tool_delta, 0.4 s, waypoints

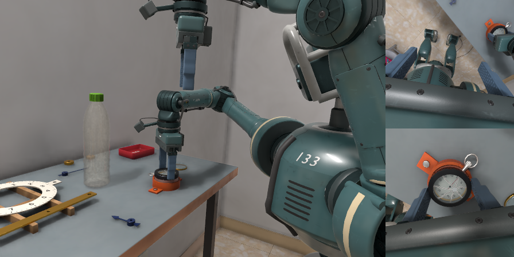R -62 281 793, 0 100 1, -39 -1 92, 72. L -13 13 580, 0 100 0, -9 0 100, 110. Base. Camera 330, 1 18 98, 100 -6 0

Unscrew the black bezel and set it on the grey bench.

R500500498500500466490 L500500500 B500500500
